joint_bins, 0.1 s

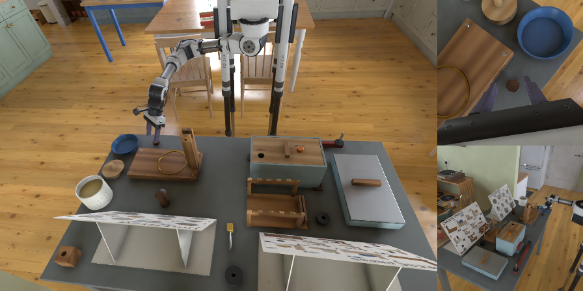R joints 107 79 -94 104 -117 69 39, 598 -457 66, 32 -26 -91, -63 -78 0, 57. Torso joints 674. Base. Camera 1338 29 848, -66 -15 -74, -14 99 -8

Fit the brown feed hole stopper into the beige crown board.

130 125 124 128 124 125 128 131 128 128 128 128
